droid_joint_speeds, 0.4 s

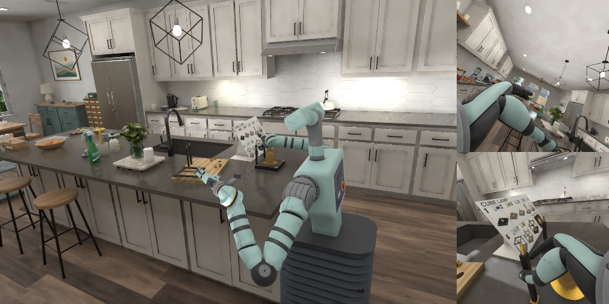R joints 26 80 -12 95 51 -79 154, 568 -580 152, 79 0 -61, 0 -100 -1, 15, tips 13 20 104, 13 59 105, 6 36 59. L joints 10 52 18 140 53 -40 104, 441 245 307, 53 -84 -6, -78 -46 -42, 81, tips 13 10 103, 18 -89 104, 3 -89 105. Torso joints 258. Base. Camera -223 1241 786, 47 -83 -31, -88 -47 -6

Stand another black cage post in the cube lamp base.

[-0.08, 0.08, 0.07, 0.08, 0.06, -0.02, 0.04, 0.82, 0.000, 0.000, 0.000, 0.000, 0.000, 0.000, 0.000, 0.000, 0.003, 0.00, 0.00, 0.01, 0.00, 0.00, 0.00, 0.00, 0.00, 0.000, 0.000, 0.000, 0.000, 0.000, 0.000, 0.000, 0.000, 0.000, 0.000, 0.000, 0.000, 0.000]
